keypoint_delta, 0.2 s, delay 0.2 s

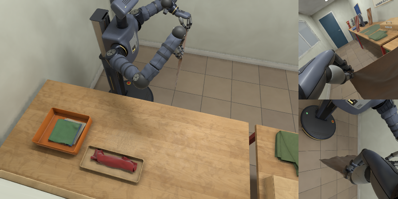R 174 847 846, 46 88 -14, -46 37 81, 0, tips 13 40 125, 21 48 125, 3 48 126, -13 47 121, -28 49 109. L 253 847 1112, 31 90 -30, -88 39 26, 0, tips 15 -39 125, 22 -51 126, 4 -47 125, -13 -47 122, -27 -49 109. Base. Camera 1219, -1 85 53, 100 1 0

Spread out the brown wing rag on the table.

R503501499501499497497502504t504518494i499491497m502494497r500501501l500500500 L503501499495502502503499499t502480492i498512495m501504498r500500500l500500500 B488500496
